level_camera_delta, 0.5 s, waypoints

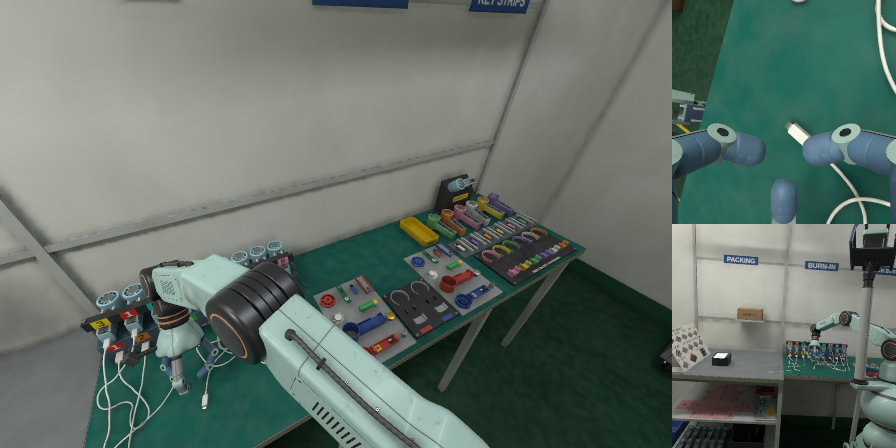R -335 655 268, 17 86 -48, -27 51 82, 28, tips 0 -22 132, 19 11 133, -19 11 132. Base. Camera 731, 0 59 81, 100 0 0

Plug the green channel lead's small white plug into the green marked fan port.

R490498530500503501499t500500501i500500500m500500501 B500501500
